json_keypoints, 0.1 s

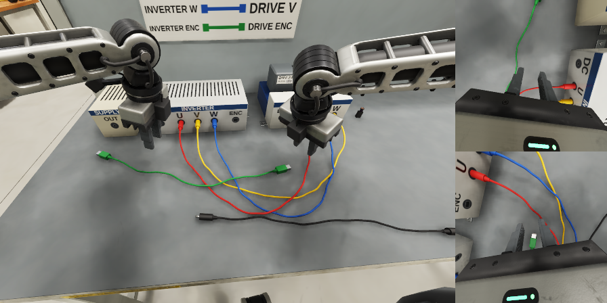R 405 -262 71, 16 -31 -94, -89 -45 0, 31. L 484 98 86, 6 15 -99, 93 -37 0, 31. Base. Head -11 46. Camera 119 -16 389, 68 -13 -72, -19 -98 0
{"right": {"points": [385.5, -225.6, 184.2, 427.1, -251.0, 71.6, 381.9, -273.7, 71.4]}, "left": {"points": [476.7, 79.6, 204.4, 508.0, 88.4, 86.1, 460.8, 107.2, 85.9]}, "base": [0.0, 0.0, 0.000], "head": [-0.191, 0.802]}

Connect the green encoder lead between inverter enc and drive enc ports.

{"right": {"points": [386.3, -206.5, 179.0, 424.4, -236.1, 66.2, 377.1, -253.9, 66.2]}, "left": {"points": [488.5, 126.6, 204.1, 522.5, 139.4, 87.0, 476.4, 160.9, 87.0]}, "base": [0.2, 0.0, 0.000]}
